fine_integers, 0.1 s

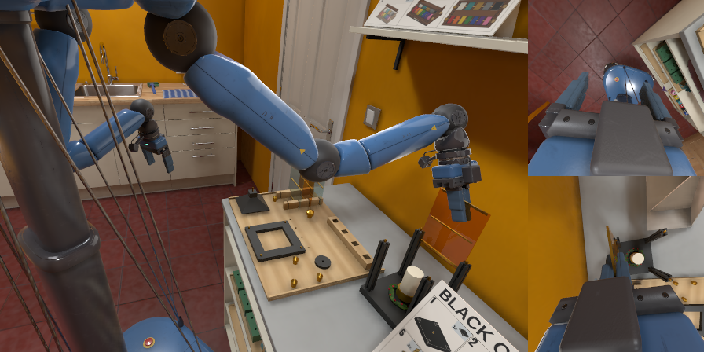R 468 -694 295, -24 -44 -87, -88 47 0, 7. L 303 239 157, 20 2 -98, 10 -99 0, 94. Base. Camera -258 -640 671, 72 51 -48, 60 -79 6
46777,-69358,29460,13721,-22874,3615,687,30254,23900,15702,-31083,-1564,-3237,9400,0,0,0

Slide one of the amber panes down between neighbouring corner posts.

46795,-69365,26223,13725,-22846,3642,0,30252,23900,15702,-31082,-1564,-3240,9400,12,12,2
